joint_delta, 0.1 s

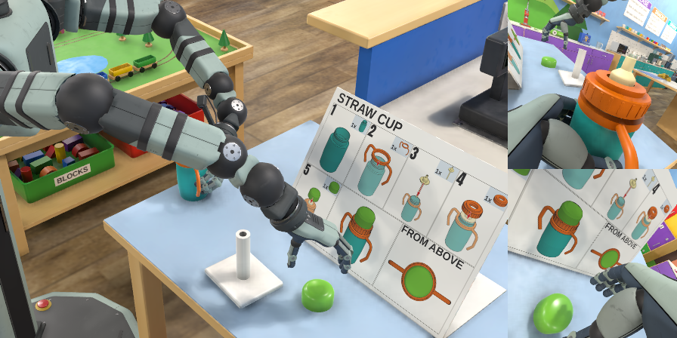R joints 114 31 24 57 15 -21 -44, 684 -367 96, 0 0 -100, 100 7 0, 75, tips 12 -4 104, 17 83 105, 4 83 105, -10 84 102. L joints 78 27 70 79 6 -46 -43, 429 -52 49, -75 -54 -38, -59 81 0, 59, tips 12 -5 104, 17 -76 105, 3 -77 105, -10 -77 102. Torso joints 746. Base. Camera 604 -1252 902, -3 82 -57, 100 3 0

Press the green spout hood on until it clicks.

R475501503478481496496501t500500500i500500500m500500500r500501500 L500501500501500500500485t501459490i500523498m500512499r500507500 B500500500
